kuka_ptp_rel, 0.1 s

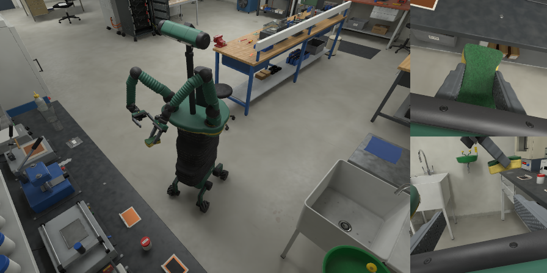R joints 65 41 6 126 48 91 5, 317 -245 193, 35 93 -9, 93 -33 13, 110. L joints -24 4 12 126 128 -14 63, 479 -50 237, 62 -23 -75, -35 -94 0, 44. Torso joints 659. Base. Camera 1290 842 1328, -63 -37 -68, -49 87 -1

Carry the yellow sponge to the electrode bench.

R: PTP_REL {A1 0.07, A2 0.02, A3 -0.04, A4 -0.03, A5 -0.08, A6 0.07, A7 -0.04}
L: PTP_REL {A1 -0.10, A2 -0.05, A3 0.03, A4 0.02, A5 -0.13, A6 -0.10, A7 0.20}
L: GRIP(42.2)
SET_base({forward 13.4, left -29.1, turn_left -0.92})
